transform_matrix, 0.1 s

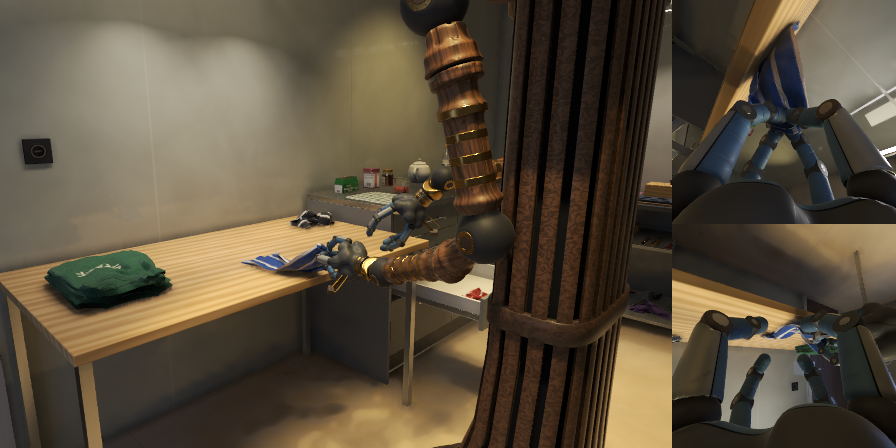R 512 -151 929, 60 38 -70, 5 86 50, 70, tips 0 -44 179, 45 0 179, 0 45 179, -45 0 179. L 588 16 887, 98 -20 -7, 21 97 12, 5, tips 0 14 173, 11 4 172, -3 -11 172, -11 -1 171. Base. Camera -447 1040 1319, 68 -70 -22, -72 -70 0
right matrix: -0.799 0.048 0.600 0.512 0.337 0.862 0.379 -0.151 -0.499 0.505 -0.705 0.929; gripper: 0.070; thumb: 0.000 -0.044 0.179; index: 0.045 0.000 0.179; middle: 0.000 0.045 0.179; ring: -0.045 0.000 0.179
left matrix: -0.042 0.210 0.977 0.588 0.136 0.970 -0.203 0.016 -0.990 0.124 -0.070 0.887; gripper: 0.005; thumb: 0.000 0.014 0.173; index: 0.011 0.004 0.172; middle: -0.003 -0.011 0.172; ring: -0.011 -0.001 0.171
base: 0.000 0.000 0.000

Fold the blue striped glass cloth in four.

right matrix: -0.799 0.048 0.600 0.513 0.337 0.862 0.379 -0.151 -0.499 0.504 -0.705 0.929; index: 0.044 0.000 0.179; middle: 0.000 0.044 0.179; ring: -0.044 0.000 0.179
left matrix: -0.019 0.214 0.977 0.587 0.263 0.943 -0.202 0.013 -0.965 0.253 -0.074 0.898; gripper: 0.000; thumb: 0.000 -0.006 0.159; index: -0.017 0.000 0.150; middle: 0.000 0.017 0.150; ring: 0.017 0.000 0.150
